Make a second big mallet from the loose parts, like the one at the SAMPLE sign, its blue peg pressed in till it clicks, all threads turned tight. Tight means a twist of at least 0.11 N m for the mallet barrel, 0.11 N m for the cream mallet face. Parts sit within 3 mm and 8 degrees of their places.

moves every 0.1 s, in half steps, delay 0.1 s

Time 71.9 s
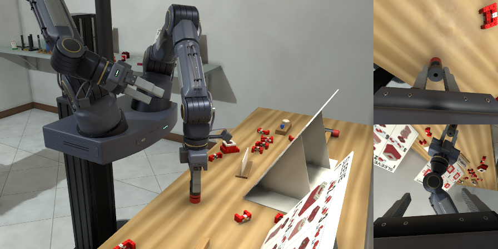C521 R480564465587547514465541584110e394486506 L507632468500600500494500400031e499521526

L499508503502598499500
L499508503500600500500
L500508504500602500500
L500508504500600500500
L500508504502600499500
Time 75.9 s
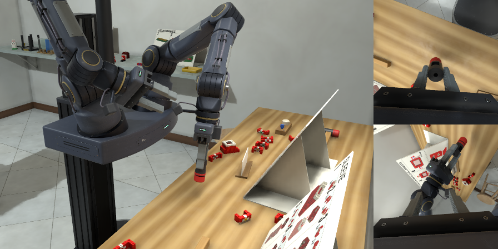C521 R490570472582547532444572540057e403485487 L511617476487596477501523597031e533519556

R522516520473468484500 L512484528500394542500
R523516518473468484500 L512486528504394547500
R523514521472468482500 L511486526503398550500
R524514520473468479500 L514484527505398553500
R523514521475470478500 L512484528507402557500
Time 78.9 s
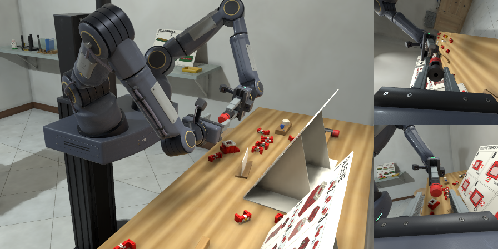C521 R525591502550504587587505450057e457522441 L534592518452509413470592526031e542518602

R505498516495496477500 L509488518523498571500
R501498509 L504492510513500539500
L499498503504500514500
R498498501
hold
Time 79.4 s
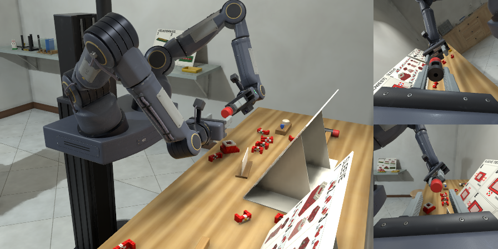C521 R526590504548500588588493452057e458524440 L536590521452500412435567536031e543520601

hold
R498498501499500498500
hold
L496498500
hold
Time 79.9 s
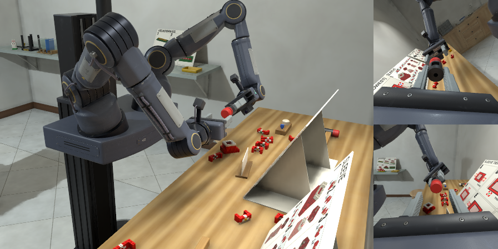C521 R526590504548500588588492452057e458524440 L535590521452500412435567536031e543520601

hold
hold
R510498520
R519496538502500499500
R520496539
R515498531e521502511
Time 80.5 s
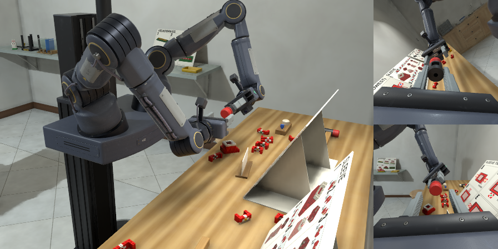C521 R529590509548499588588492452057e461525441 L535590521452500412435567536031e543520601

R512498528
R510498524
R506498513
hold
R498500501
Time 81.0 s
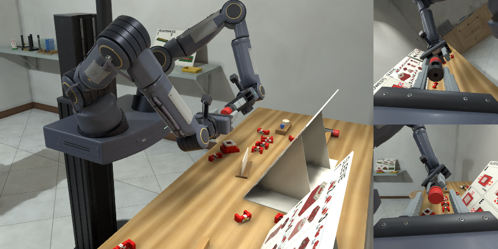C521 R532590515548499588587492452057e464526442 L535590521452500412435567536031e543520601

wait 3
R496498500
hold
hold
R498498501
hold
hold
R498498501500500500468
hold
hold
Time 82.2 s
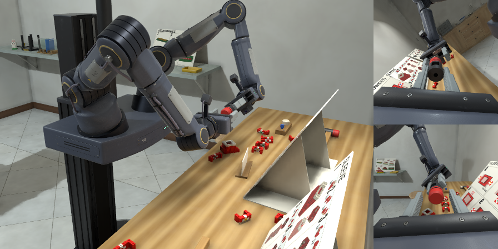C521 R532590515548499588587492452057e464526442 L535590521452500412435567536031e543520601

hold
hold
hold
hold
hold
R497498499509500518500 L500498500487500480500
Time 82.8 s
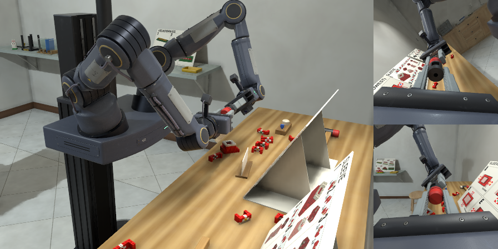C521 R532590515548499588587492452031e464526442 L535590521451500413435567536031e543520601

R498498501526500550500 L500498500467500443500
R497500502541500573500 L498498501453498416500
R497500502545500580500 L498498501449498407500
R497498502545500580500 L500498500447500403500e505514530
R498498501546498582500 L500498500445500405500
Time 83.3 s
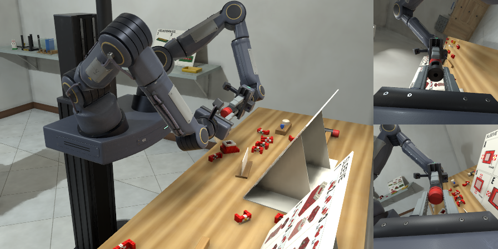C521 R532590515549499587576550458031e466524444 L535590521451501413489599507031e544522607

R497500502545498583500 L500498500446498406500
R497498502546498582500e512490516 L500498500445498405500
R497498502546498582500 L500498500446500402500
R497498502546498582500 L500500500447500403500
R497498502546498582500 L500500500445500405500
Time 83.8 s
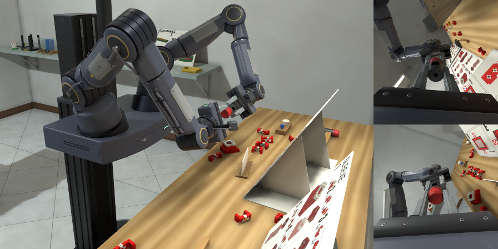C521 R532590515549499587517598491031e468522447 L535590521452500412567565463031e545526614

R495498503545498580500 L500500500445500405500
R495498503546498582500 L498500501447500403500
R497498502546498582500 L498500501448500405500
R497498502546496582500e511494514 L500500500448500405500
R497496502546498582500 L500500500447500403500
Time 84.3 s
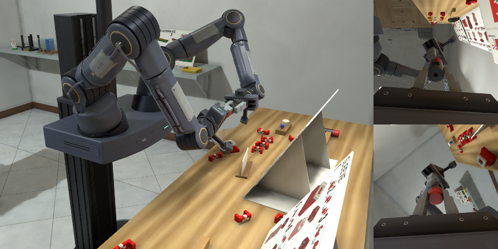C521 R532590515549500587446579530031e470520450 L535590521452500412584472454031e545532622

R497496502546498582500 L500500500447500403500e501536535
R497496502546498582500 L498500501447500403500
R497498502548498581500 L498502501449500402500
R496498500548498581500 L498502501449500402500
R497496499545498580500 L500500500447500403500
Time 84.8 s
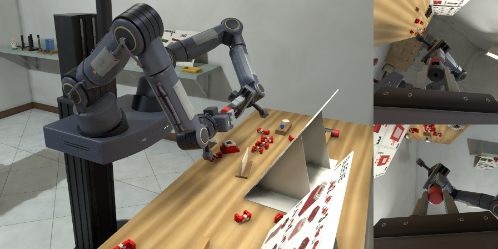C521 R532590515549500587413504549031e471520452 L535590521452500412525404487031e544541631

R498496501546498582500 L500500500447500403500
R497498502547500584500e510496513 L498502501447500403500
R496498500546500582500 L497502499447500403500
R497496499546500582500 L497500499446500402500
R498496501546500582500 L498500501448498405500
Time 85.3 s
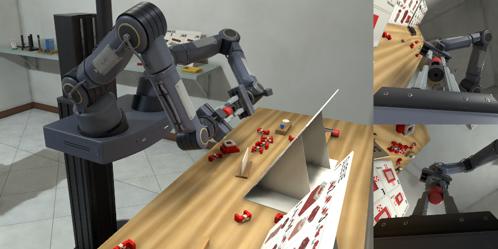C521 R532590515548500587440428533031e473518454 L535590520451500413443425532031e543555639

R498496501546500582500 L498500501448498405500
R497498499545500580500 L497500499448500405500
R497498499546500582500 L497500499447500403500
R497498499545500580500e508498509 L497500499448498405500
R497498499546500582500 L498500501448498405500
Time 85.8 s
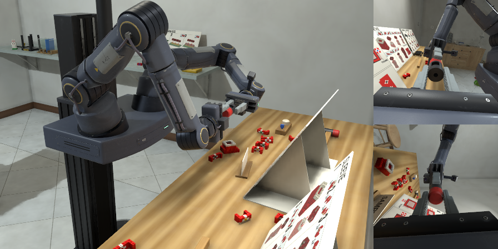C521 R532590515548500588509400495031e474518456 L535590520451500413414515548031e540571644

R498498501545500580500 L498500501448500405500
R497498499542500575500 L497500499451500413500
R497498499533500560500 L497498499461500430500
R497498499525500543500 L497498499471500450500
R497498499517500527500 L498498501483500468500
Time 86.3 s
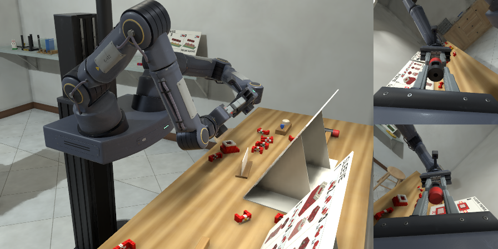C521 R532590515548500588564432465031e475517457 L535590521451500413453584526031e536585645

R497498499510500515500 L498498501489498483500
R497498499504500507500 L498498501495498492500
hold
hold
R497500499501502502490 L499500498500500500525
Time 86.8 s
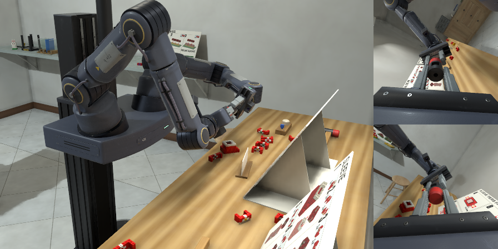C521 R532590515548500588571441461031e475517457 L535590521452500412463590521031e535587645

hold
hold
L498498501
hold
hold
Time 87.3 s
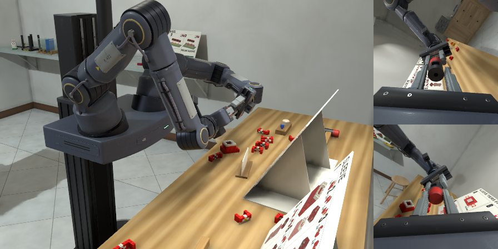C521 R532590515548500587571442461030e475517457 L535590521452500412463590521051e535587645

R497498499500500496500 L499498503501500502500
R495498496492500484500 L510498524510500515500
R494498490483500468500 L526502550523500533500
R490498485473500453500e493498497 L545512569543496546500
R487498482467500440500e492500495 L560524578563492552500
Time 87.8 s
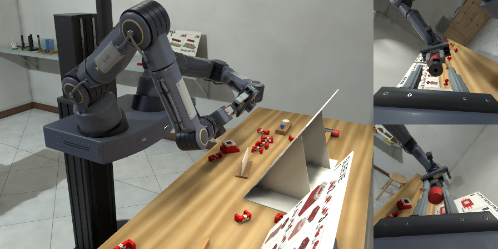C521 R531590514548500587561428466030e474517456 L539591527452502412449580530056e533579650

R486498481462500432500 L569532584576488554500
R487498480461500430500 L569534584579484552500
R490498485460500428500 L571534583578476550500
R493500488462500427500 L572534585579468547500
R493500493459500427500 L573534587578462546500
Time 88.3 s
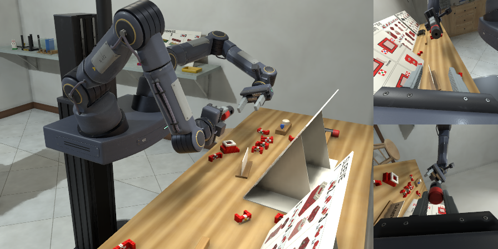C521 R529590509548500587505400497030e471518453 L558599550456538419416516553056e533545649

R494498494459500427500 L573534587577456544500
R496498498459500427500 L574536588575448541500
R497498499462500427500 L574534588572444536500
R498498501462500427500e500504496 L575534590570440529500
R497500499460500428500 L573532587567436524500
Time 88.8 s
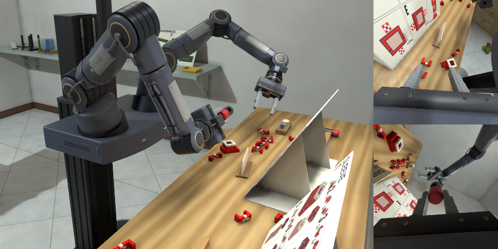C521 R528590508548499588444423531030e469519451 L578609573467572439409460501056e534528637

R498498501459500427500 L574532588565430521500
R497498499459500427500 L575532590562424516500
R497498499459500427500 L575534590558420511500
R497498499461500430500 L571538588554420504500
R496498500463500429500 L570546586551418499500e526514463
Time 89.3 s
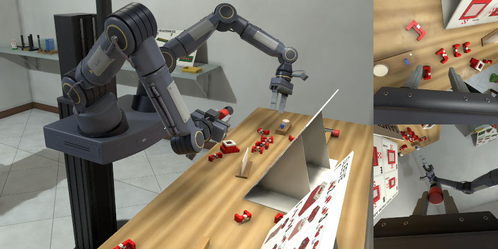C521 R529590508548500588413488548030e467519449 L597617597484594470442466426056e539525626

R497500499464500435500 L565550582548420494500e529522463
R497500499472500447500 L553544566537432491500
R497498499477500460500 L541534550529448489500
R497498499488500477500 L521520527516472492500
L507508507507490496500
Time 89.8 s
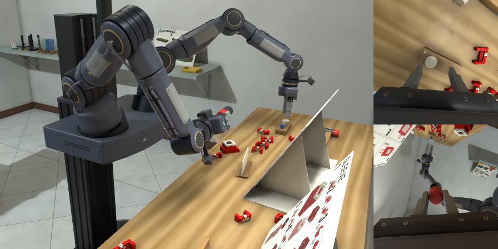C521 R528590508548500588421542544030e465520447 L612628615499600499496499400056e544529619

R497498499499500498500
hold
hold
hold
L493514500
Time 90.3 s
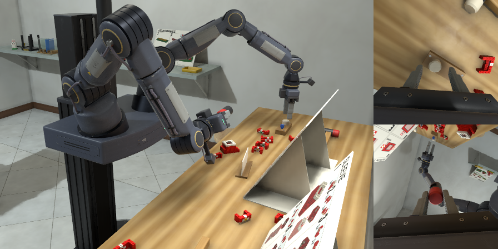C521 R528590508548500588421544543030e465520447 L612628615500600500498500400056e545529619

L491528501
L492530503
L497524502
L498520501
L497518499498500501500
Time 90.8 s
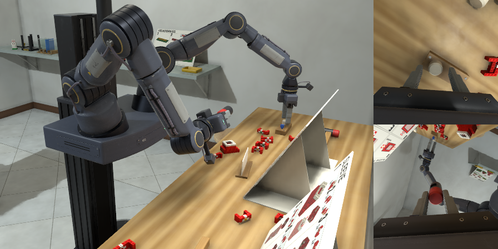C521 R528590508548500588421544543030e465520447 L611635616500600500498500400056e546533619

L497510499
hold
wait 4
L499496498
hold
hold
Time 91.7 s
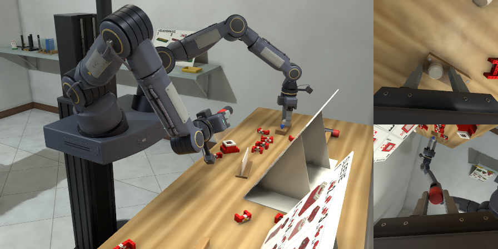C521 R528590508548500588421544543030e465520447 L611637615499600500498499400056e547534619

L497498499
hold
L497498499499500498460
L497498499499500498460
L497498499500500500460
L497496499500500500460
L497498499502500499467
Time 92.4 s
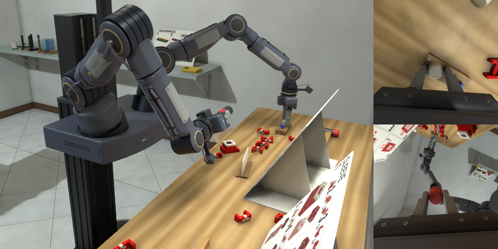C521 R528590508548500588421544543030e465520447 L611637615500600499498499400031e546534619

L497498499
L497498499500500500500
hold
hold
hold
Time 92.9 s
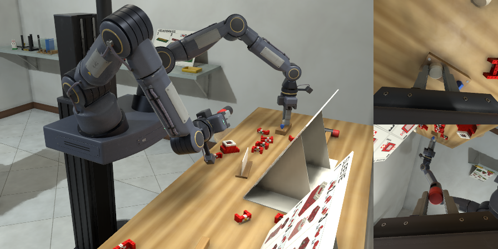C521 R528590508548500588421544543030e465520447 L611637615500600499498499400030e546534619

hold
R497500499493500485500 L497472499500476500500
R497500499483500468500 L494446494498448501500
R497498499476500454500e501502497 L476434473491424508500
R496498500471500445500 L453442447481410519500
R498500501466500438500 L435452425473408529500
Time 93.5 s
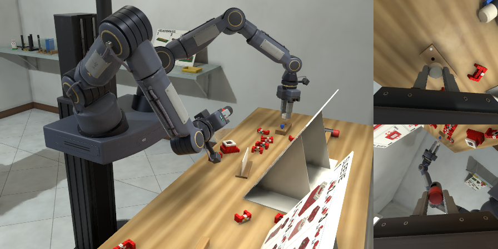C521 R528590509548499588439572534030e465521446 L607626610496600492547495412031e543525617

R497500499463500433500 L423460411471410537500
R497498499462500432500 L417462405472412546500
R497498499462500432500 L416462404475412551500
R497498499461500430500 L416460404477414557500
R497500499461500430500 L416460404481418564500e488484503
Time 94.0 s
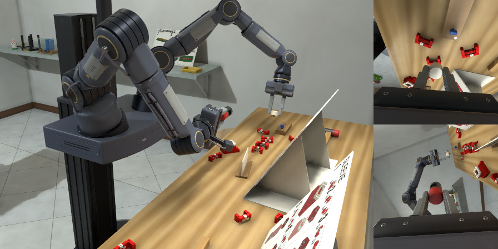C521 R528590508548500588494600503030e463523443 L586616585477588458596513474031e538516616

R497500499462500432500 L419460407484424569500
R497500499461500430500e496508493 L417458405488426576500
R497498499464500431500 L420458409490434579500
R498498501463500429500 L419456407492438585500
R498500501461502430500 L420456409496446588500
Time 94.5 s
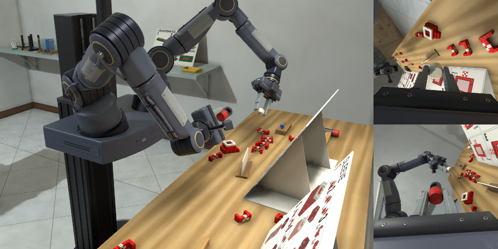C521 R528590508548499588554580472030e461525440 L566605561461560430565572526030e536513615

R498500501461502430500 L420456409499452593500
R497500499461500430500 L419456411499460597500
R497500499462500432500e493508493 L422456412500466599500
R497498499464500435500 L424458413504474597500
R498498501466500438500 L428460415505482598500
